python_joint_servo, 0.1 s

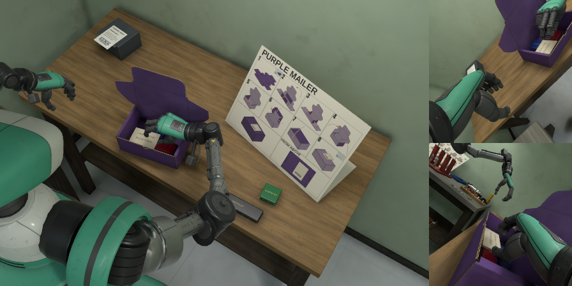R joints 49 25 -62 54 -47 62 79, 505 -11 862, 0 59 -81, 0 81 59, 33, tips 15 23 124, 24 71 125, 6 71 125, -10 40 65, -22 39 59. L joints 8 46 -3 114 53 -72 -5, 466 284 953, 0 -1 -100, -90 43 -1, 49, tips 15 -15 124, 21 -79 125, 4 -80 125, -12 -79 122, -27 -82 109. Torso joints 332. Base. Camera -189 -500 2103, 50 20 -84, 37 -93 0
right.servo_j([0.849, 0.431, -1.076, 0.948, -0.813, 1.077, 1.382])
right.gripper.move(0.033)
right.move_thumb(0.015, 0.023, 0.124)
right.move_index(0.024, 0.071, 0.125)
right.move_middle(0.006, 0.071, 0.125)
right.move_ring(-0.010, 0.040, 0.065)
right.move_little(-0.022, 0.039, 0.059)
left.servo_j([0.144, 0.805, -0.050, 1.988, 0.933, -1.265, -0.087])
left.gripper.move(0.049)
left.move_thumb(0.015, -0.015, 0.124)
left.move_index(0.021, -0.079, 0.125)
left.move_middle(0.004, -0.080, 0.125)
left.move_ring(-0.012, -0.079, 0.122)
left.move_little(-0.027, -0.082, 0.109)
torso.move(0.332)
base.move(0.000, 0.000, 0.000)

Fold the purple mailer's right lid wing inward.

right.servo_j([0.874, 0.531, -1.074, 1.112, -0.813, 1.052, 1.488])
right.gripper.move(0.034)
right.move_thumb(0.015, 0.022, 0.124)
right.move_index(0.024, 0.072, 0.125)
right.move_little(-0.021, 0.039, 0.059)
left.servo_j([0.143, 0.805, -0.049, 1.989, 0.933, -1.265, -0.088])
left.move_ring(-0.012, -0.080, 0.122)
